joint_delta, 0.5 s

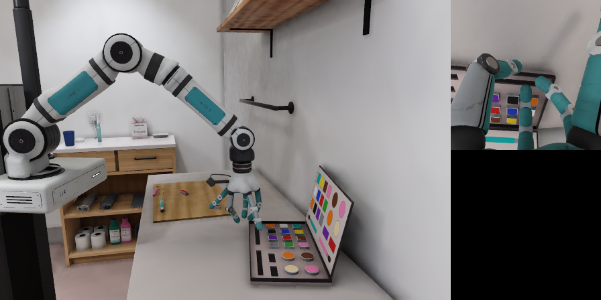R joints -12 44 89 0 47 -34, 649 125 58, 1 0 -100, 69 72 0, 28, tips 0 -22 146, 113 -37 129, 13 18 147, -13 18 147, -112 -36 130. Torso joints 663. Base. Camera 717 -851 474, -12 97 -20, 99 12 -2

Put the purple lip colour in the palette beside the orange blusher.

R382461572506469428499t500500500i501499499m500500500r500500500l499500499 B500500500
